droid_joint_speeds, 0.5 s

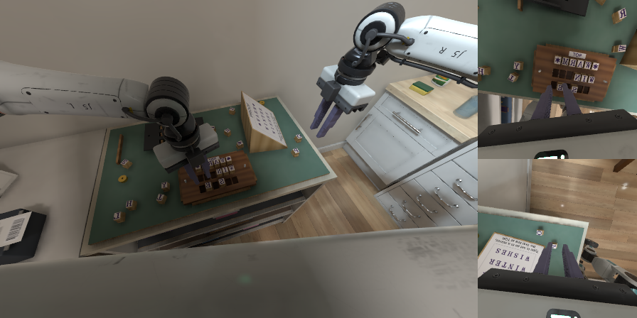R joints 95 54 -93 98 -87 91 -58, 477 -284 146, 0 0 -100, -98 -21 -1, 26. L joints 98 30 -105 117 -89 77 116, 369 88 89, 1 0 -100, 50 -86 1, 26. Torso joints 354. Base. Head -5 56. Camera 141 -6 511, 56 -4 -83, -8 -100 0

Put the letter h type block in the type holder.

[0.09, -0.47, -0.01, -0.29, 0.15, 0.12, 0.07, 0.79, 0.16, 1.12, -0.21, 0.48, -0.11, 0.07, 0.96, 0.77, -0.001, 0.000, 0.000, 0.000, 0.00, 0.00]
